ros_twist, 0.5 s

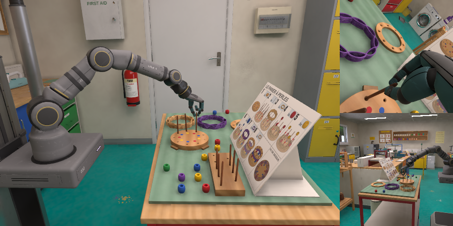R 588 317 125, 3 4 -100, 98 18 4, 0, tips 13 30 104, 14 47 105, 6 37 57. Base. Camera 539 -707 495, -7 94 -33, 100 6 -3

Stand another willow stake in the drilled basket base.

twist: {linear: {x: -0.002, y: 0.001, z: -0.006}, angular: {x: 0.00, y: 0.00, z: 0.00}}
gripper: {position: 0.000}
thumb: {thumb_x: 0.000, thumb_y: 0.000, thumb_z: 0.000}
index: {index_x: 0.000, index_y: 0.000, index_z: 0.000}
middle: {middle_x: 0.000, middle_y: 0.000, middle_z: 0.000}
cmd_vel: {linear: {x: 0.000, y: 0.000}, angular: {z: 0.000}}
